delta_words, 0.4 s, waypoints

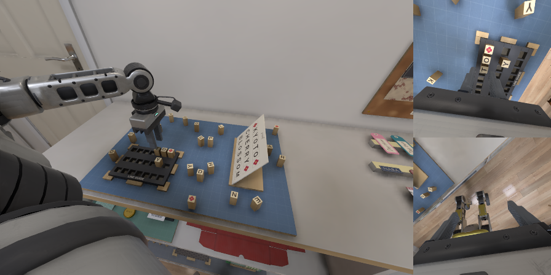R 286 168 11, 0 100 0, 80 0 -60, 110. L -167 352 398, 1 100 0, -24 0 -97, 30. Base. Head 37 40. Camera 432, 0 65 76, 100 0 0

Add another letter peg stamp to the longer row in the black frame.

R right 0 L right 27 up 6 away 68 cw 27 tipleft 1 B500500500
